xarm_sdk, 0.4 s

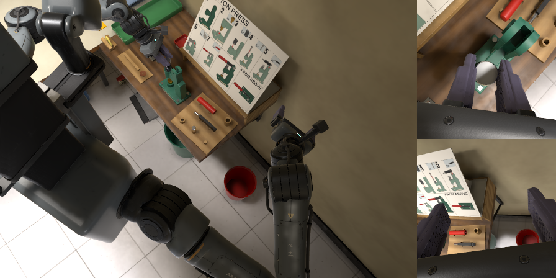R 442 -393 488, 80 13 -59, -4 -96 -26, 94. L 564 155 206, 16 -52 -84, -96 -29 0, 27. Base. Camera -13 -372 1310, 32 17 -93, 54 -84 3
right.set_servo_cartesian([442.3, -393.4, 487.6, -156.2, -49.8, -20.7])
right.set_gripper_position(850)
left.set_servo_cartesian([564.1, 154.9, 205.9, -179.9, -32.7, -73.3])
left.set_gripper_position(244)
base.move(0.0, 0.0, 0.0)

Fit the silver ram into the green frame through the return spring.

right.set_servo_cartesian([442.4, -393.3, 487.7, -156.2, -49.8, -20.7])
left.set_servo_cartesian([564.2, 154.9, 186.5, -179.8, -32.8, -73.3])
left.set_gripper_position(1)
base.move(-0.1, -0.2, 0.0)
